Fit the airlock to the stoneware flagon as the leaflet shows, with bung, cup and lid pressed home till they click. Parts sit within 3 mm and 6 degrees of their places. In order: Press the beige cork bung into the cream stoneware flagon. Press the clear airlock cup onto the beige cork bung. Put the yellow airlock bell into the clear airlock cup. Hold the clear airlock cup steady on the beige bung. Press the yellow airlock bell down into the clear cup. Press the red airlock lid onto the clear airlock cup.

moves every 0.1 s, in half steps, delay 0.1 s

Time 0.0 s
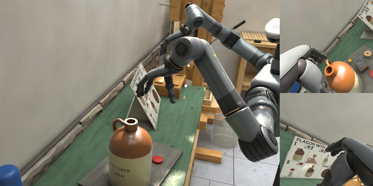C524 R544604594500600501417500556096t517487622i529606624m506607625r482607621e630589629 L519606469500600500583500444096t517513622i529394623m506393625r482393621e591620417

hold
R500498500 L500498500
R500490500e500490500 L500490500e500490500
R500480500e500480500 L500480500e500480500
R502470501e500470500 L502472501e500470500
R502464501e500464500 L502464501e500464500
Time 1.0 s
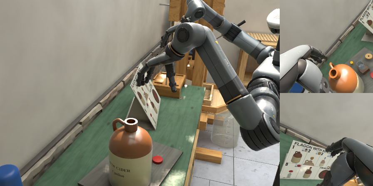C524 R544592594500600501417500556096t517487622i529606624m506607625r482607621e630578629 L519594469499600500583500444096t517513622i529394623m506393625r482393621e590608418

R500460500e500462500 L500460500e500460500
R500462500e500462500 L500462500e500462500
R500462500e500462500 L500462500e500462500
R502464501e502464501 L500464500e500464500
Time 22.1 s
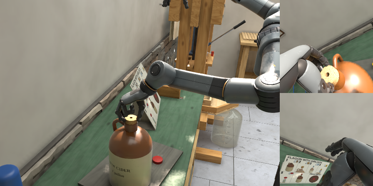C524 R544541594500600501417500556096t517487622i529606624m506607625r482607621e630527629 L494631474500600501600500495036t514480623i526427625m506429624r486457556e593579419

Lt500501500i500498500m500498500
Lt500501500i500498500m500498500
Lt500501500i500497500m500497500
Lt502507500i501492500m500491500r500501504
Lt503508500r500501505
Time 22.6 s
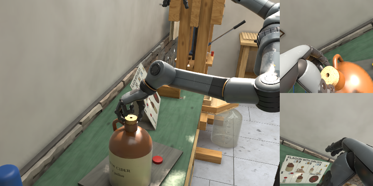C524 R544541594500600501417500556096t517487622i529606624m506607625r482607621e630527629 L494631475500600501600501495043t513484623i526424625m506425625r486457556e593578419

Lt503504500i500497500m500495500r500501505
L500498500t502500500r500501505
L500482500t501498500r500501505
L503466504500504500500r500501504
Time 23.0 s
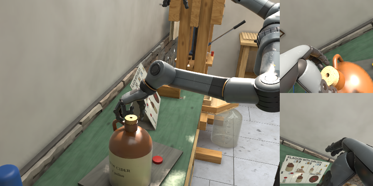C524 R544541594500600501417500556096t517487622i529606624m506607625r482607621e630527629 L494631475500600501600500495055t516490623i527418625m506418625r487459562e593578419

L509460519500506500500
L514464540500508500500e487480500
L522478566498510499500
L530494587498510499500
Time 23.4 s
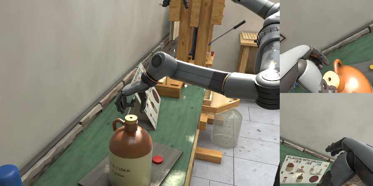C524 R544541594500600501417500556096t517487622i529606624m506607625r482607621e630527629 L496623479499600501600501491053t517488623i527419625m506418625r487460566e592575419

L532502597500510500500
L532508597500512500500
L531530585500514500500
L528554573500514500500
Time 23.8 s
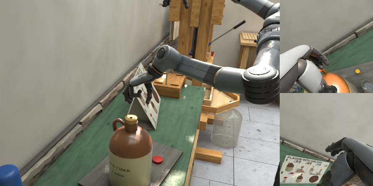C524 R544541594500600501417500556096t517487622i529606624m506607625r482607621e630527629 L502623499500600500599500483053t517488623i527419625m506418625r487460566e584574422

L517578548501514498500
L509596524501514498500e497542516
L504604506502512501500e507544512
L503604499502510501500
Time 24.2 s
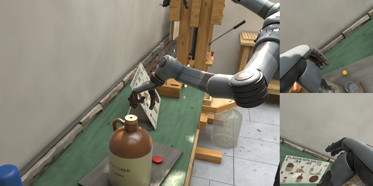C524 R544541594500600501417500556096t517487622i529606624m506607625r482607621e630527629 L506639510500600499596499473053t517488623i527419625m506418625r487460566e579581427

L503596499500508500500
L503580499
L501558498
L501538498
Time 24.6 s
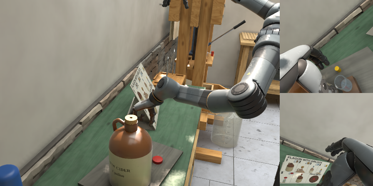C524 R544541594500600501417500556096t517487622i529606624m506607625r482607621e630527629 L507659510500600499595499467053t517488623i527419625m506418625r487460566e582591430

L501518498
hold
L500500500
hold
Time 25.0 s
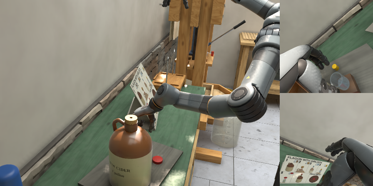C524 R544541594500600501417500556096t517487622i529606624m506607625r482607621e630527629 L507664510500600500595500467053t517488623i527419625m506418625r487460566e583594432

L500502500
L500516500502500501500
L502532501
L502540501
L499540502
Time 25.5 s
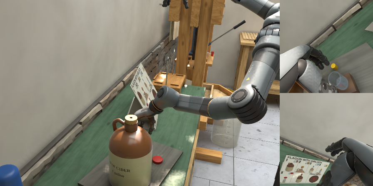C524 R544541594500600501417500556096t517487622i529606624m506607625r482607621e630527629 L507668510500600500595500467053t517488623i527419625m506418625r487460566e584596433

L499542502
L500540500
L503536499
L502530501
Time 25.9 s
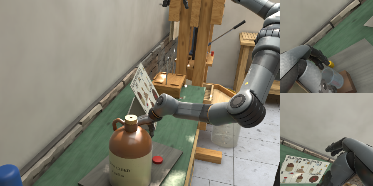C524 R544541594500600501417500556096t517487622i529606623m506607625r482607621e630527629 L506677510500600500595500467053t517488623i527419625m506418625r487460566e585601436

L500516500
hold
hold
hold
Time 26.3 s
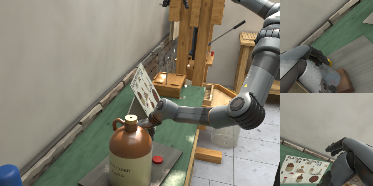C524 R544541594500600501417500556096t517487622i529606624m506607625r482607621e630527629 L507681511500600500595500467053t517488623i527419625m506418625r487460566e586604437

Lt500494500i499505500m500506500
Lt500488500i499511500m500511500
Lt500488500i499512500m500512500
Lt500490500i499513500m500512500
Lt501496499i500503499m500503499
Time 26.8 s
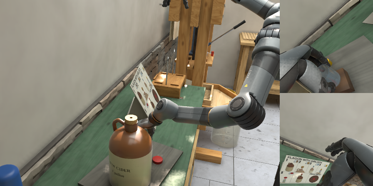C524 R544541594500600501417500556096t517487622i529606624m506607625r482607621e630527629 L507681511500600500595500467036t517480624i526428625m506428625r487460566e586604437

Lt502480495i499508497m500508496r500500498
Lt504465488i499514495m500513493r500500497
Lt504463487i499517495m500516494
Lt504463486i498520494m500519493r500500497
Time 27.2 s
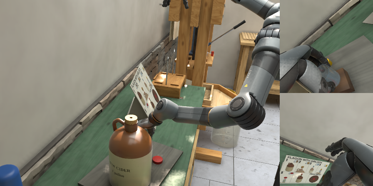C524 R544541594500600501417500556096t517487622i529606624m506607625r482607621e630527629 L507681511500600500595500467033t517478623i526429624m506428624r487460564e586604437

Lr500500497
hold
Lr500500497
hold
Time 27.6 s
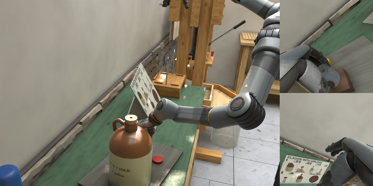C524 R544541594500600501417500556096t517487622i529606624m506607625r482607621e630527629 L507681511500600500595500467032t516478623i526429624m506428624r487460561e586604437

L500492500
L500476500r500499498e492482489
L501464498
L501460498
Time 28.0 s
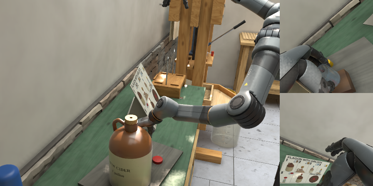C524 R544541594500600501417500556096t517487622i529606623m506607625r482607621e630527629 L506678511500600500595501467032t516478623i526429624m506428624r487459558e585602436

L498452495r500499499
L496438489500498500500
L494422484500496500500
L491410481501494498500
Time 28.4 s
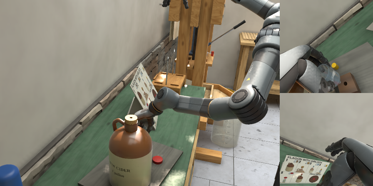C524 R544541594500600501417500556096t517487622i529606624m506607625r482607621e630527629 L506666509499600501595501468032t516478623i526429624m506428624r487458557e584596432

L491400478501494498500e487428472
L491396476498494499500
L491394476498494499500
L492394479500494500500
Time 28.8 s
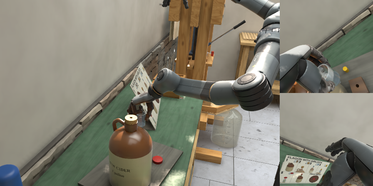C524 R544541594500600501417500556096t517487622i529606624m506607625r482607621e630527629 L504644504500600501596500473032t516478623i526429624m506428624r487458557e582581426

L492396479500494500500
L491396478
L490396475498494499500
L489396471498494499500
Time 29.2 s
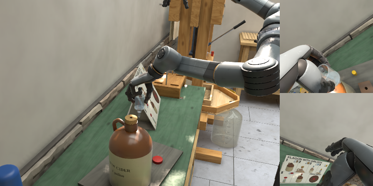C524 R544541594500600501417500556096t517487622i529606624m506607625r482607621e630527629 L502621499499600501597501476032t516478623i526429624m506428624r487458557e583568422

L485414457500494500500
L480442440500494500500
L475472426499494497500
L474498424499494497500
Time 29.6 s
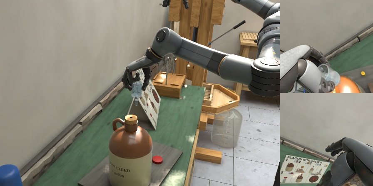C524 R544541594500600501417500556096t517487622i529606624m506607625r482607621e630527629 L499605488499600501598501481032t516478623i526429624m506428624r487458557e587568419

L478510434500494500500
L484510455e516506494
L492506474
L498502490
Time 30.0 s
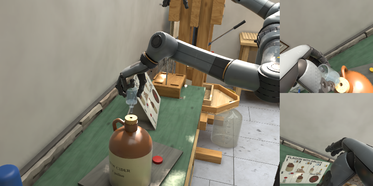C524 R544541593500600501417500556096t517487622i529606624m506607625r482607621e630527629 L495607476500600501599500484032t516478623i526429624m506428624r487458557e591571418

hold
hold
hold
L500512500
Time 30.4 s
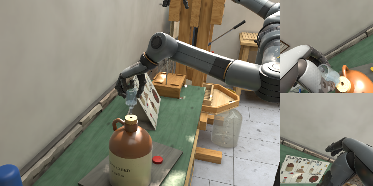C524 R544541594500600501417500556096t517487622i529606624m506607625r482607621e630527629 L494607475500600501599500484032t516478623i526429624m506428624r487458557e592571418

L500522500498500499500
L500522500
L499516502
L500516500
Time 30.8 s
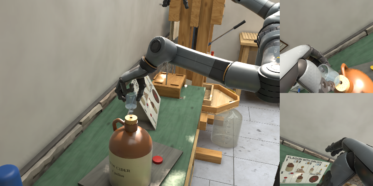C524 R544541594500600501417500556096t517487622i529606624m506607625r482607621e630527629 L494611475500600500599499484032t516478623i526429624m506428624r487458557e592571418

L500516500
L500518500
L500520500
L500520500
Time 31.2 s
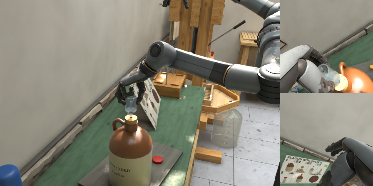C524 R544541594500600501417500556096t517487622i529606624m506607625r482607621e630527629 L494614475501600500599499484032t516478623i526429624m506428624r487458557e592572418

L500516500
L500514500
L500512500
L500516500
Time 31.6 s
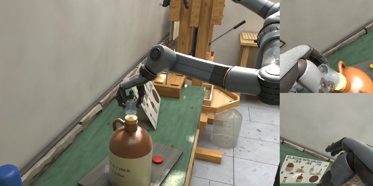C524 R544541594500600501417500556096t517487622i529606623m506607625r482607621e630527629 L494617475500600500599500484032t516478623i526429624m506429624r487458557e592573418

L500520500
L499524497
L499528497t506463486r500499499
Le501496498
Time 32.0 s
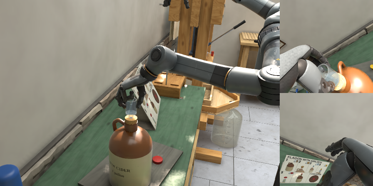C524 R545541594500600501417500556096t517487622i529606624m506607625r482607621e630527629 L494618475499600500599501484032t516478623i526430624m506429624r487458557e592573418

Lt505463487
hold
hold
L499518497
L499510497
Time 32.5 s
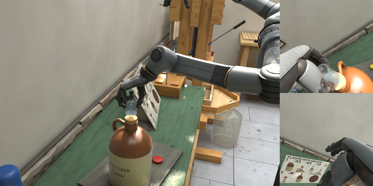C524 R545541594500600501417500556096t517487622i529606624m506607625r482607621e630527629 L494618475499600500599501484032t516478623i526430624m506429624r486457556e592572418

L498504499
L498500499
L500498500
L500496500
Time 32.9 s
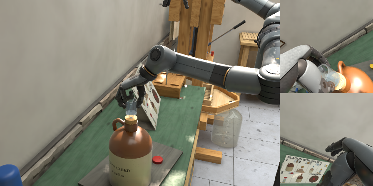C524 R544541594500600501417500556096t517487622i529606624m506607625r482607621e630527629 L494618475500600500599500484032t516479623i526430624m506429624r486457556e592572418

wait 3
Lt502480495i499510498m500510497
L500498500t500501500i500501500m500501500
Li500499500m500499500
L500500500t500501500i500498500m500498500
Lt500501500i500498500m500498500
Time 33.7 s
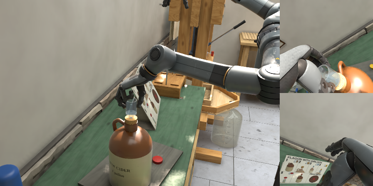C524 R544541594500600501417500556096t517487622i529606624m506607625r482607621e630527629 L494617475500600500599500484037t516481623i526428624m506428625r486457556e592572418

Lt500501500i500497500m500497500
Lt500507500i501493500m500493500r500502504
Lt501505500i501495500m500495500r500503506
Lt501503500r500502508
L500496500i500499500
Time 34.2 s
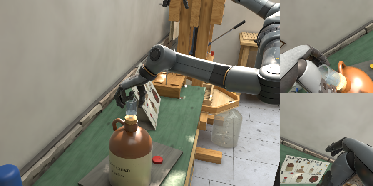C524 R544541594500600501417500556096t517487622i529606624m506607625r482607621e630527629 L494617475500600500599500484049t516487623i526422625m506421625r487460561e592572418

L502480501t500499500r500500504
L502462501500498500500
L499446502r500500502
L498442510t500497500i500503500m500503500
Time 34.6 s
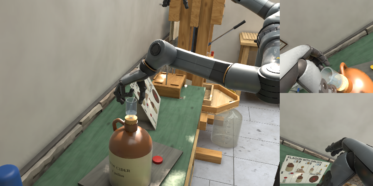C524 R544541594500600501417500556096t517487622i529606624m506607625r482607621e630527629 L494612475500600500599500485048t517486623i526421624m506421625r487460566e592571418

L488464534500498500500t500495500i500505500m500505500
L478492565t500495500m500505500e446458521
L471514586500498500500t500496500i500504500m500504500e433438530
L469526594500498500500t501500500i500501500m500501500e428430541
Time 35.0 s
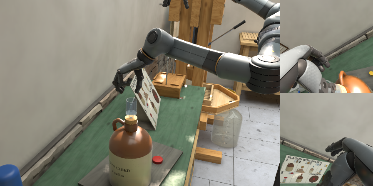C524 R544541593500600501417500556096t517487622i529606624m506607625r482607621e630527629 L492605483500600500599500485040t517482623i526425625m506425625r487460567e585566420

L473534580500496500500t501491499i500505500m500505499r500500499e439444540
L478540560t500499500i500501500m500501500r500500501e451506534
L482554551502498501500t500493499i500504499m500504499r500500499e461576530
Re500498500 L487576547504498502500t499502500i500499500m500499500r500500501e469592532
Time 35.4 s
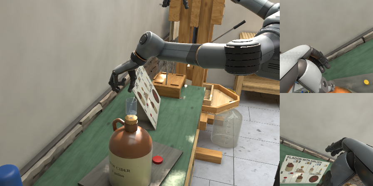C524 R544541594500600501417500556096t517487622i529606623m506607625r482607621e630527629 L486614501501600499599499488031t517477623i526429624m506429624r487460567e572557429

L492596536502498501500e481584531
L494602528501498503500t500503501m500498501e492572527
L497608521499498502500e497570525
L499604517499498502500e501564527
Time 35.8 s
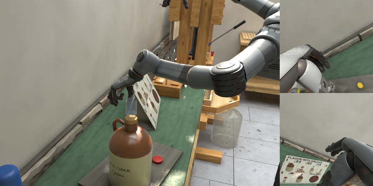C524 R544541593500600501417500556096t517487622i529606623m506607625r482607621e630527629 L483634509501600500599499490033t517478623i526428624m506428624r487460567e567576436

L500606513e504564529
L499608511502496501500e505562531
L497606512
L496604514
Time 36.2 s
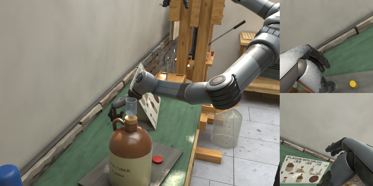C524 R544541594500600501417500556096t517487622i529606623m506607625r482607621e630527629 L483658512501600500600499492034t517479624i526428624m506428625r487460567e567589442

L499602513
L499592511
L498574508
L500554504
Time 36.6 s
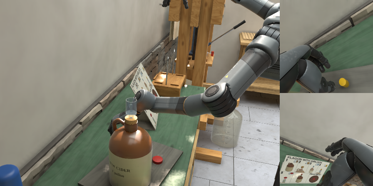C524 R544541594500600501417500556096t517487622i529606623m506607625r482607621e630527629 L482678515501600500600499492034t517479624i526428624m506428625r487460567e568601451

L499534502
L500514500
hold
hold
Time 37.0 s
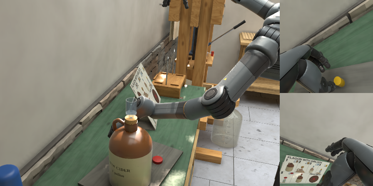C524 R544541594500600501417500556096t517487622i529606623m506607625r482607621e630527629 L482685516501600500600499492034t517479624i526428624m506428625r487460567e569605456

hold
L500514500
L498528499499500502500
L500536500e500510518
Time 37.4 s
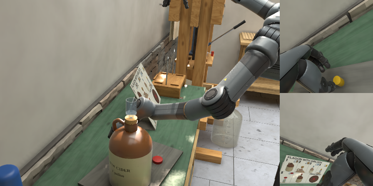C524 R544541594500600501417500556096t517487622i529606623m506607625r482607621e630527629 L482686516501600500600499492034t517479624i526428624m506428625r487460567e569606456

L500538500
L500538500
L501536498
L500530500
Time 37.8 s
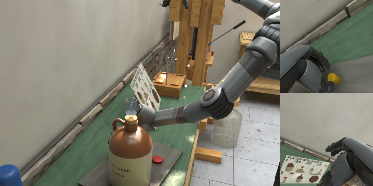C524 R544541594500600501417500556096t517487622i529606623m506607625r482607621e630527629 L482695516500600500600500492034t517479624i526428624m506428625r487460567e570608461

L502522501499500502500
L500512500
hold
L500498500
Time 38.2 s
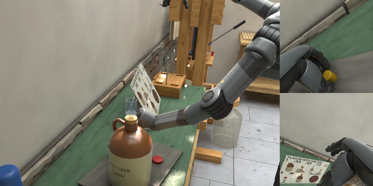C524 R544541594500600501417500556096t517487622i529606623m506607625r482607621e630527629 L482699516500600500600500492034t517479624i526428624m506428625r487460567e570611464

hold
Lt500496500i500502500m500503500
Lt500490500i499508500m500509500
Lt500487500i499511500m500513500
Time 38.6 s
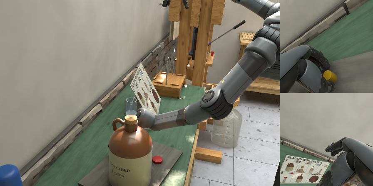C524 R544541594500600501417500556096t517487622i529606623m506607625r482607621e630527629 L481699516499600500600501492033t517478624i526429625m506429625r487460567e570611464

Lt500492500m500508500
Lt500496499i500501500m500501499r500500499
Lt501491497i500501499m500501498r500500497
Lt501489496i500503498m500503497
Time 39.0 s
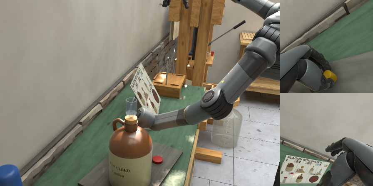C524 R544541594500600501417500556096t517487622i529606623m506607625r482607621e630527629 L481699516499600500600501492018t517471624i525435625m506436625r487460567e570611464

Lr500500497
Lt501490497i499507498m500507498r500500497
Lr500500497
Lr500500497
L500496500r500500497
